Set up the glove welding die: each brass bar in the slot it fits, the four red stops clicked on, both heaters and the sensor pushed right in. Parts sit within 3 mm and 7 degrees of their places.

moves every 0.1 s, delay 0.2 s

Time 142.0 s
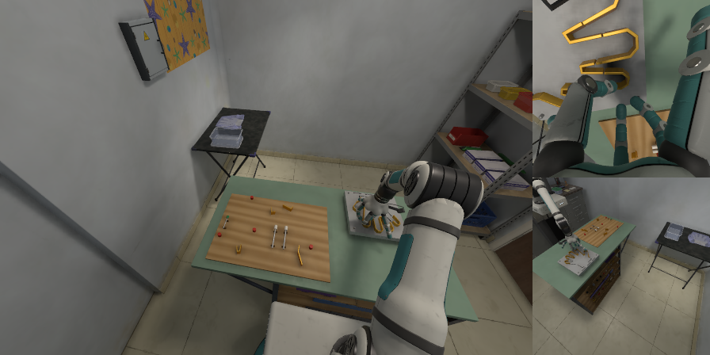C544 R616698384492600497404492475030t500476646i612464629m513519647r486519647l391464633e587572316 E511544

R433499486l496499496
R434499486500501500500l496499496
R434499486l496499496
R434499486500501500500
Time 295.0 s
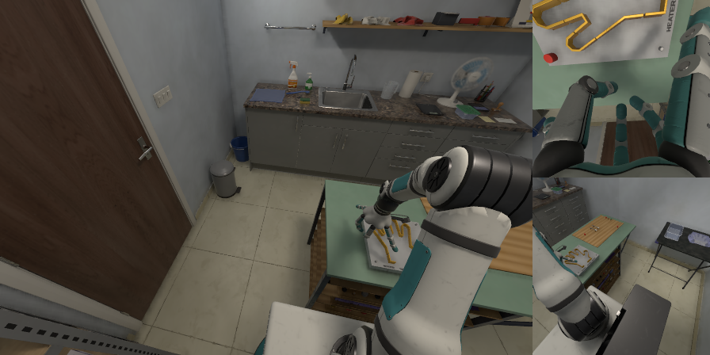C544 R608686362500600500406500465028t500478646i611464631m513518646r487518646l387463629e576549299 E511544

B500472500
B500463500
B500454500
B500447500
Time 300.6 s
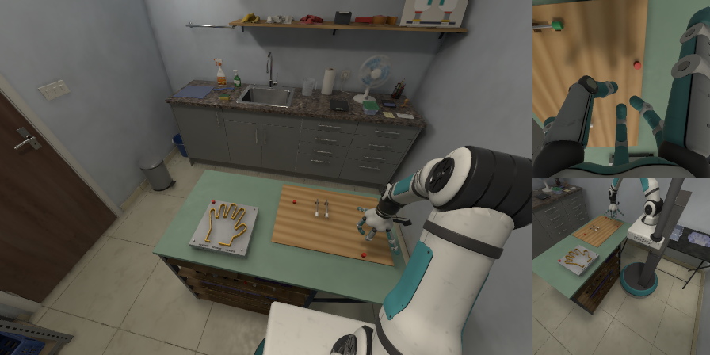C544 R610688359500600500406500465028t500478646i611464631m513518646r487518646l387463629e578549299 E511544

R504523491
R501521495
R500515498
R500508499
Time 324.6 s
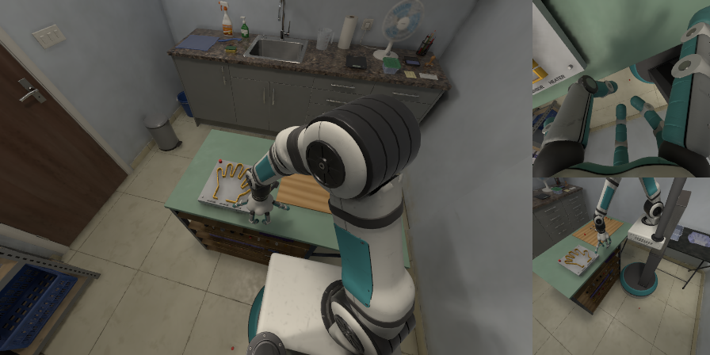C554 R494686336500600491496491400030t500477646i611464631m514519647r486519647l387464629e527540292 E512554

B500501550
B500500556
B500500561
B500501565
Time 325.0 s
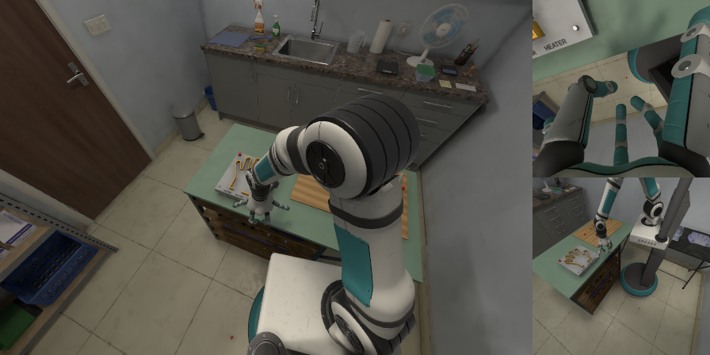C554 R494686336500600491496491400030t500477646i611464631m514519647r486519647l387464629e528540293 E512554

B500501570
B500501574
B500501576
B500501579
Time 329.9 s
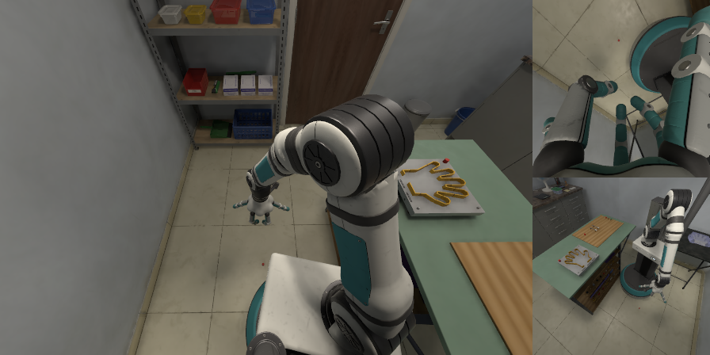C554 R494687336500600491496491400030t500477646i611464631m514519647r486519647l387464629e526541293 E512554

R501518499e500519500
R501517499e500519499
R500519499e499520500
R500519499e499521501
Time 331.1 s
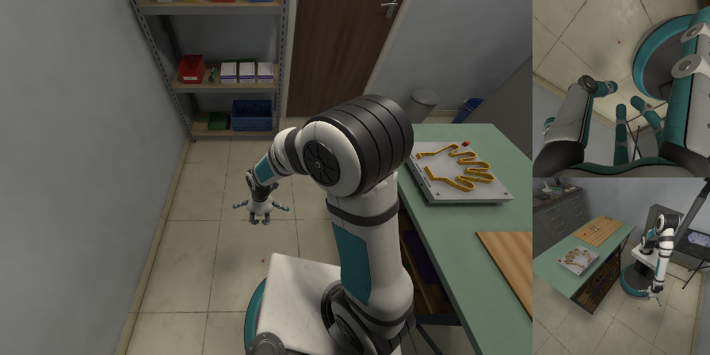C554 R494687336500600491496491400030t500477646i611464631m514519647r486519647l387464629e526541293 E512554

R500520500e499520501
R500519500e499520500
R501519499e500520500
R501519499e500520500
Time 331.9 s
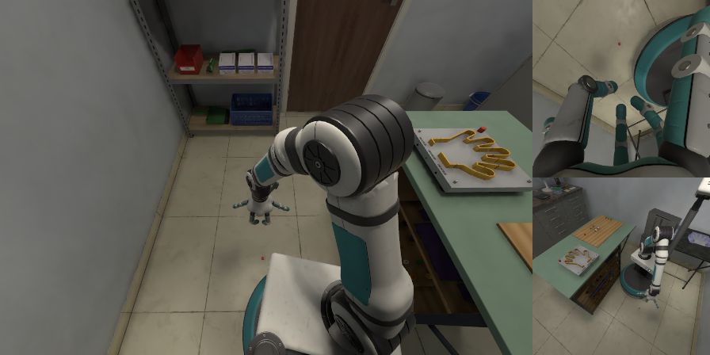C554 R494687336500600491496491400030t500477646i611464631m514519647r486519647l387464629e526541293 E512554

R501506499e500508500
R500503499
hold
hold
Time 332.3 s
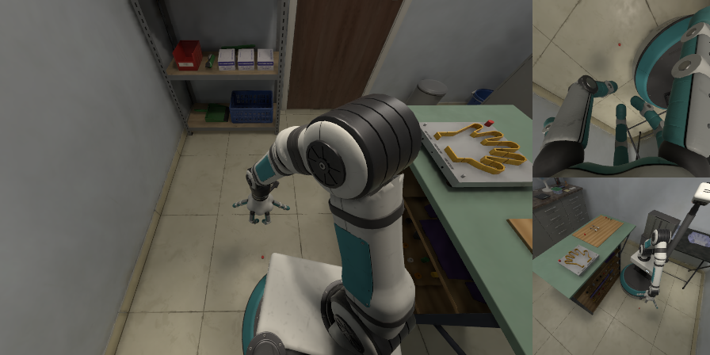C554 R494686336500600491496491400030t500477646i611464631m514519647r486519647l387464629e527540292 E512554

hold
hold
R501501499
R501505499e500506500
R501509500e500511499
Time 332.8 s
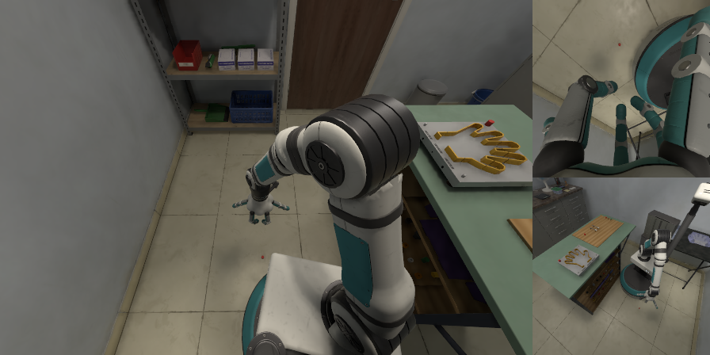C554 R494686336500600491496491400030t500477646i611464631m514519647r486519647l387464629e526540292 E512554

R500511500e500513499
R500514500e500515500
R501518499e499519500
R501521499e499521501
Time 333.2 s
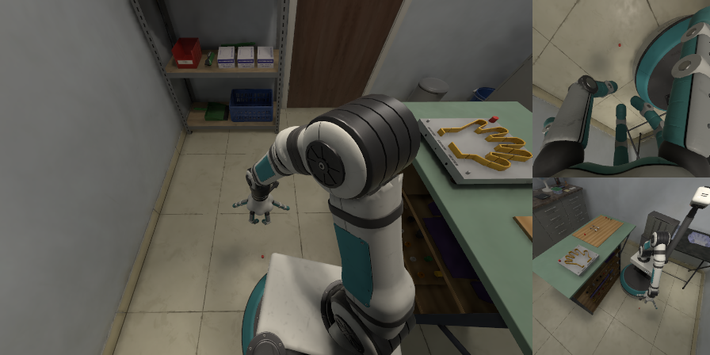C554 R494686336500600491496491400030t500477646i611464631m514519647r486519647l387464629e527539292 E512554

R500523499e498522502
R500524500e497523503
R500523500e498522502
R501520499e499521501
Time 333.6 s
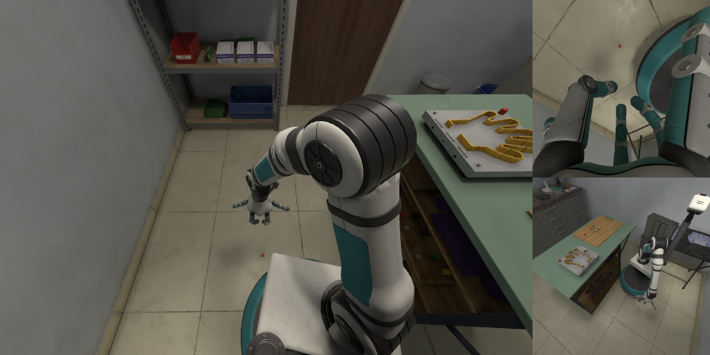C554 R494687336500600491496491400030t500477646i611464631m514519647r486519647l387464629e526539293 E512554

R501519499e500520500
R501519500e500520500
R500519500e499521500
R500518499e500520499
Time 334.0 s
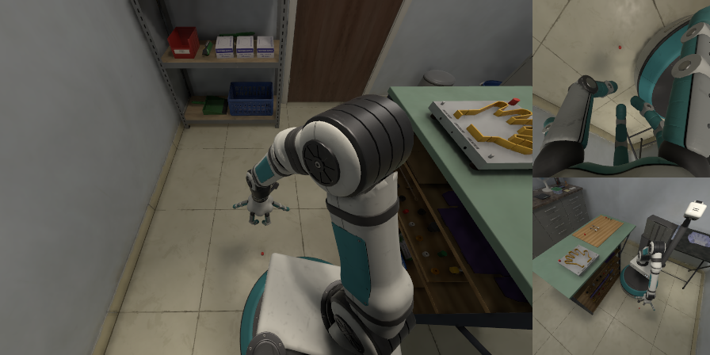C554 R494688336500600491496491400030t500477646i611464631m514519647r486519647l387464629e526540294 E512554

R500519499e500520500
R501519499e500520500
R501520500e499521501
R500519500e499521501
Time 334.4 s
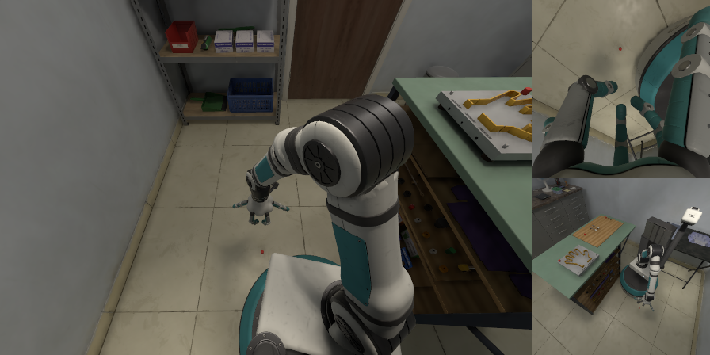C554 R494687336500600491496491400030t500477646i611464631m514519647r486519647l387464629e526540293 E512554

R500518500e500520500
R500518499e500520499
R501520499e499521500
R501520500e499521501
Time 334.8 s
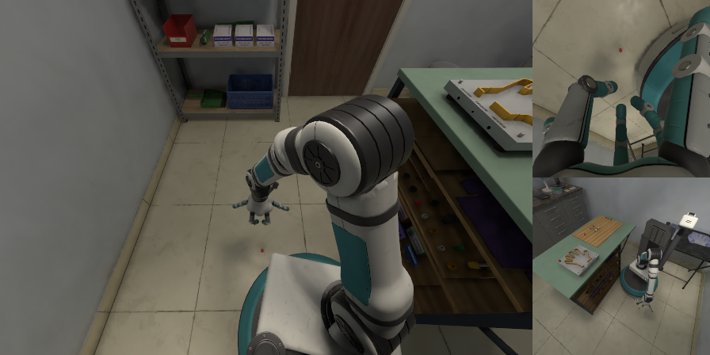C554 R494687336500600491496491400030t500477646i611464631m514519647r486519647l387464629e526540293 E512554

R500519500e500520500
R500520499e499521500
R500520499e500521500
R500520500e500521500
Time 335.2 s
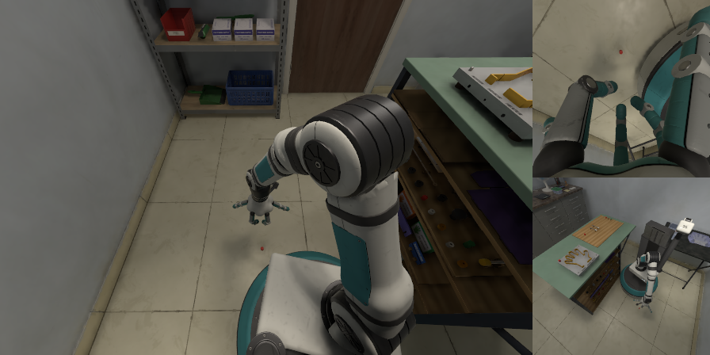C554 R494687336500600491496491400030t500477646i611464631m514519647r486519647l387464629e526540293 E512554

R500520500e499521501
R501519500e499520501
R501518500e500519500
R500518499e500520500
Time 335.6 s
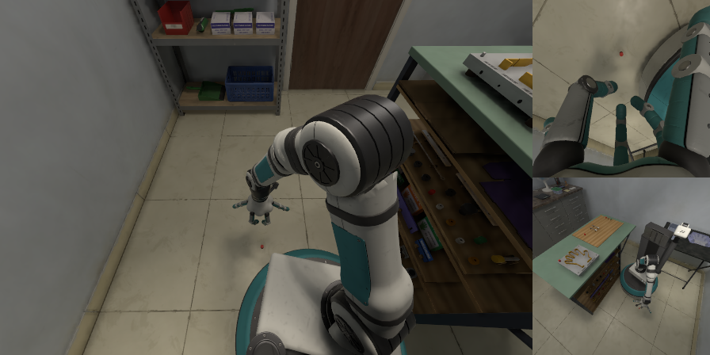C554 R494688336500600491496491400030t500477646i611464631m514519647r486519647l387464629e526540294 E512554

R500519499e499520500
R500518500e500519500
R501517500e500519499
R501519500e500520500
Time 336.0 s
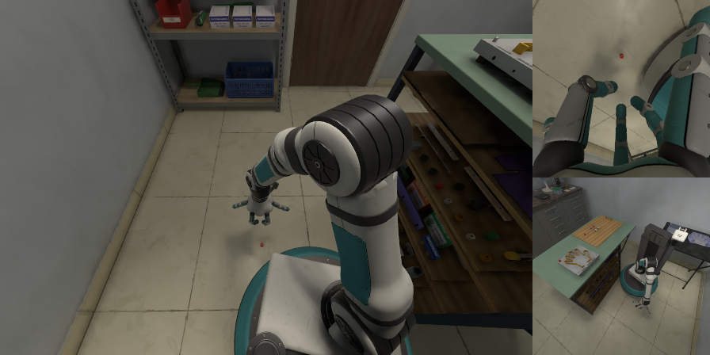C554 R494688336500600491496491400030t500477646i611464631m514519647r486519647l387464629e526540294 E512554

R500520499e499521500
R500520499e499521500
R500519500e500520500
R500519500e500520500
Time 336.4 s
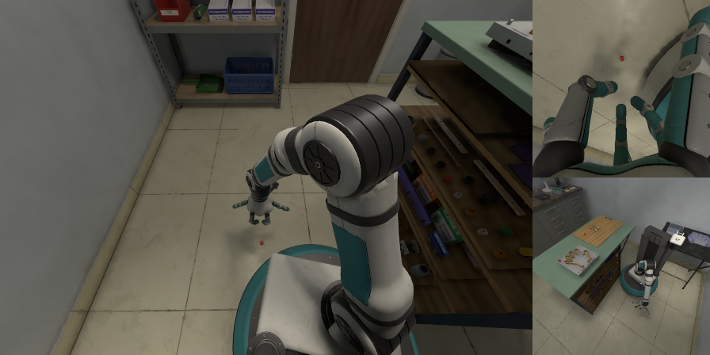C554 R494687336500600491496491400030t500477646i611464631m514519647r486519647l387464629e526540293 E512554

R500519500e500520500
R500517500e500519499
R500514500e502518497
R501511500e502515497
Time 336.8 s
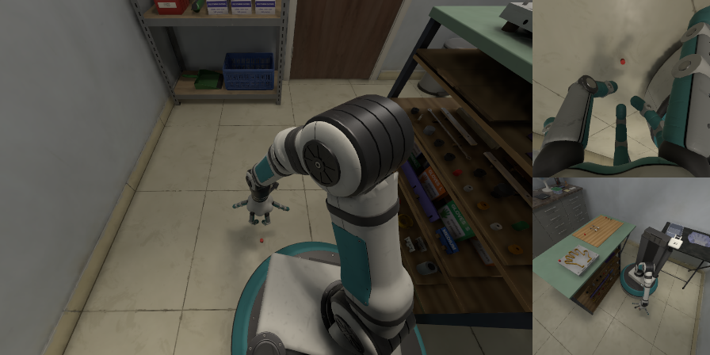C554 R494687336500600491496491400030t500477646i611464631m514519647r486519647l387464629e526540293 E512554

R501508499e501510499
R500504499e499505500
hold
hold
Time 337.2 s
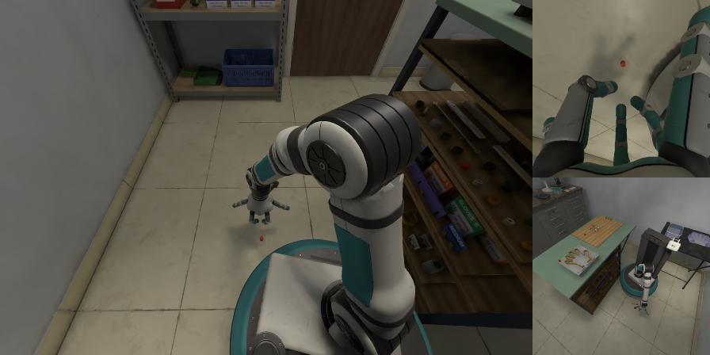C554 R494686336500600491496491400030t500477646i611464631m514519647r486519647l387464629e527540292 E512554

R500501500i502499498m499499500r501499500
R500503499t500502499i501499499m499499499r502498499l501500500
R500509497t500505498i499500501m497496498r503496498l504501504
R501516495t500501500i501500499m499499500r501499500l500499500
R501521494t500502499i499500500m498498499r502498499l501500501
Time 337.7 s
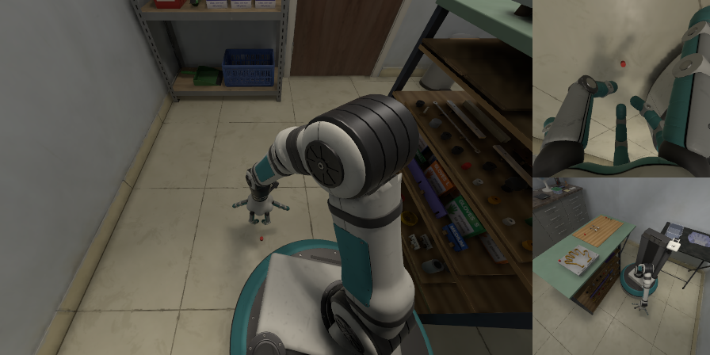C554 R494686336500600491496491400029t500477646i612464630m513518646r487518647l388464629e526540293 E512554

R500523493t500498501i502500498m501501501r499502501l498500498
R500524492t500498501i503499497l499500499
R500523492i502499498
R500523493i503499497
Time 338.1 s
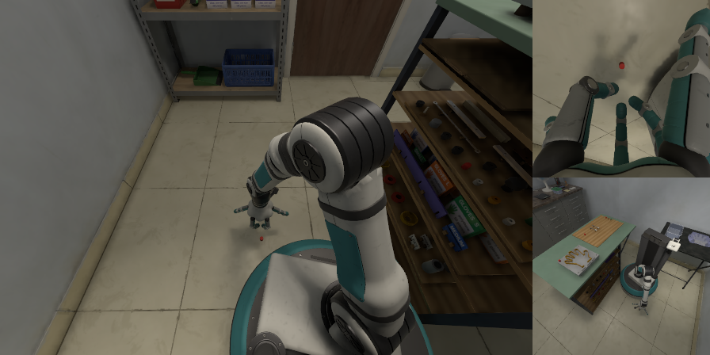C554 R494695334500600491496491400024t500480645i609464633m512516646r489516646l389464631e522544297 E512554

R501524495i503499497
R501524496
R500523497
R500523498i503499497
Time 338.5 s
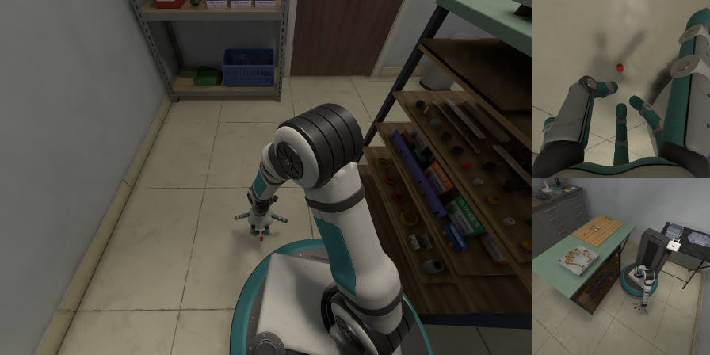C554 R494706331500600491496491401027t500478646i610464632m513517646r488518646l387463629e518550303 E512554

R500523499
R500522499
R500520500
R500514500
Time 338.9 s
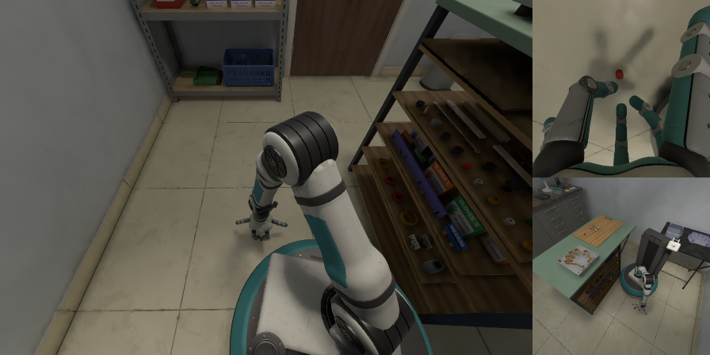C554 R494717330500600491496491401027t500478646i611464631m513517646r488518646l387463629e513558309 E512554

R501507499
R500502500
hold
hold
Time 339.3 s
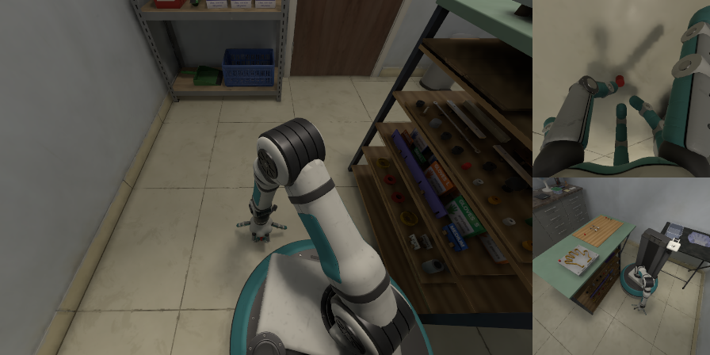C554 R494724329500600491496491400027t500478646i611464631m513517646r488518646l387463629e511563312 E512554

hold
hold
hold
R500499500
R499499501
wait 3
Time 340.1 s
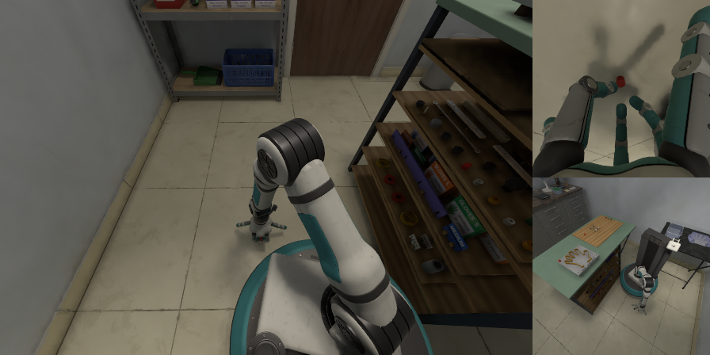C554 R494724330500600491496491400027t500478646i611464631m513517646r488518646l387463629e511563312 E512554

R500501500
R500503500
R500509500500501500500
R499516500
R500520499
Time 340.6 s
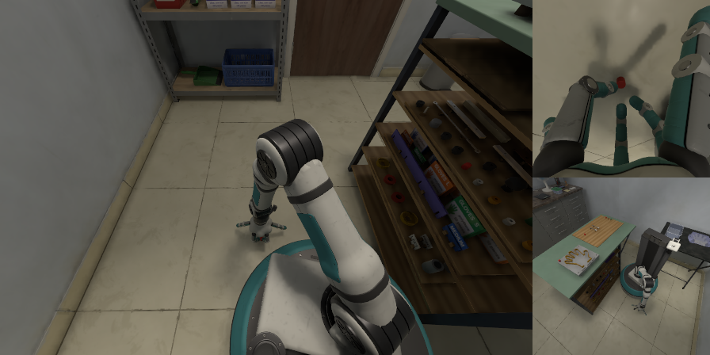C554 R494725330500600491496491400027t500478646i611464631m513517646r488518646l387463629e510564313 E512554

R500519499
R500513500
R500507500t500501500i501500498m499499500r501499500
R500503500t500505500m497497500r502496500
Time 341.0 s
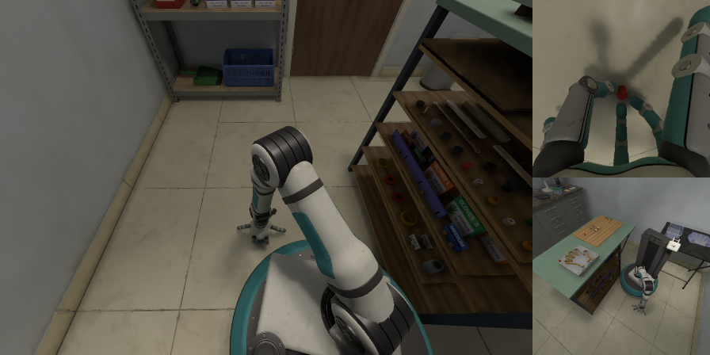C554 R494734330500600491495491401027t500478646i611464631m513517646r488518646l387463629e508571316 E512554

R500502500
Rt500505500m497496500r503496500
Rt500504500m497496500r503496500
Rt500505500m498496500r503496500
